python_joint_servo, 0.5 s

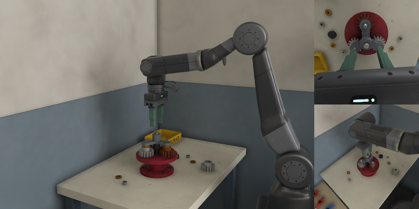R joints 0 28 70 0 82 7, 567 -66 1008, 0 0 -100, 13 99 0, 47. Torso joints 349. Base. Camera 103 1085 1347, 36 -91 -21, -93 -37 -1
arm.servo_j([0.001, 0.485, 1.227, 0.000, 1.427, 0.127])
arm.gripper.move(0.047)
torso.move(0.349)
base.move(0.000, 0.000, 0.000)

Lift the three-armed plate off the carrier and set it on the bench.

arm.servo_j([0.003, 0.494, 1.248, 0.004, 1.399, 0.124])
